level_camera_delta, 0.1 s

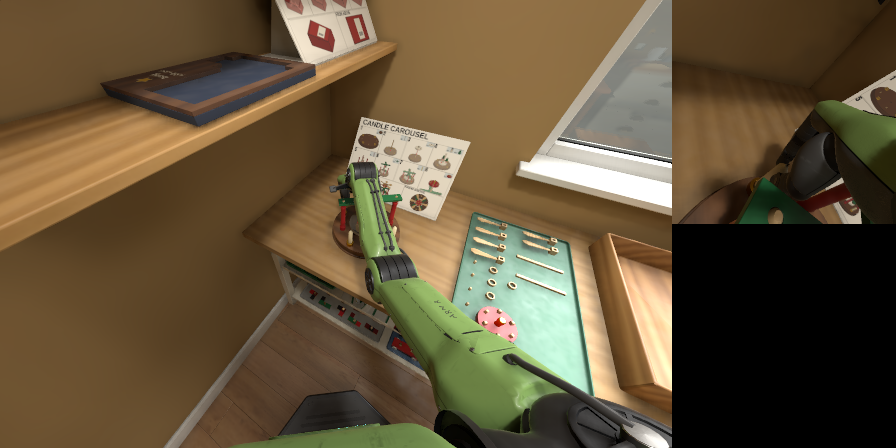R 30 538 617, 0 100 8, -24 -8 97, 2, tips 15 34 125, 16 58 126, 7 44 68, -10 41 60. Base. Camera 642, 0 73 68, 100 0 0

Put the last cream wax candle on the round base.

R500505500500500500498t501508498i501491497m500500501r500500500
